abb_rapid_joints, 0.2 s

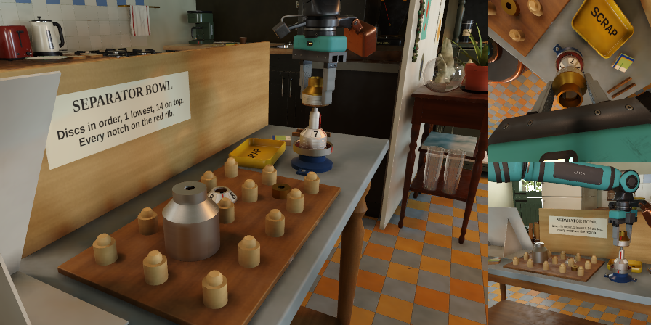R joints 61 3 94 0 82 74, 365 -554 157, 0 0 -100, 70 -71 0, 56. Camera 334 259 306, 21 -91 -35, -98 -22 -1
MoveAbsJ [61.2,3.2,94.4,0.1,82.1,74.4], vmax, fine, tool0;
g_MoveTo 55.9;

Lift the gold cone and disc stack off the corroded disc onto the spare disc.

MoveAbsJ [61.3,3.3,92.4,0.2,84.1,74.3], vmax, fine, tool0;
g_MoveTo 50.9;
